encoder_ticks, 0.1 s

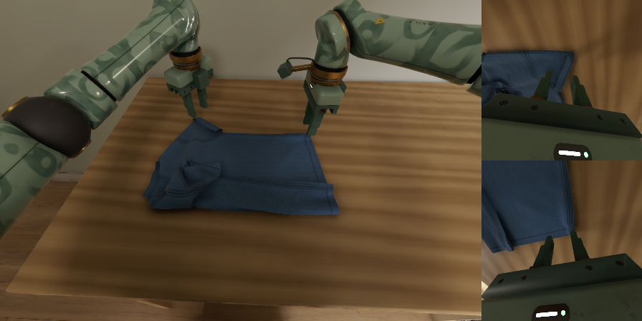R joints 115 24 -100 74 -114 106 -79, 627 -151 866, -2 0 -100, 100 5 -2, 33. L joints 96 13 -58 57 112 -134 -36, 678 145 872, 4 -1 -100, 85 -53 4, 36. Torso joints 173. Base. Head 3 50. Camera 222 4 1199, 64 3 -77, 5 -100 0
3362,2326,913,2885,756,3251,1155,33,3136,2201,1392,2698,3327,521,1636,36,173,0,0,2048,2081,2616

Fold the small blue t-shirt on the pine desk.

3339,2310,911,2847,752,3228,1152,33,3120,2184,1410,2654,3256,565,1547,36,173,0,0,2048,2079,2615
